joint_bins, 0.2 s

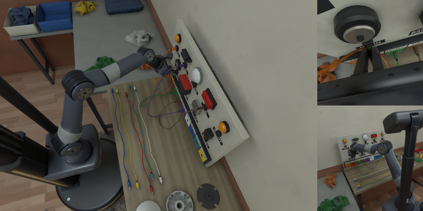R joints -26 35 56 -22 50 34, 682 231 175, 69 1 -73, 0 -100 -1, 12. Torso joints 356. Base. Camera 394 -396 925, 17 49 -86, 96 -27 4

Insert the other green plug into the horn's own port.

129 132 122 130 130 126 0 128 128 128 128
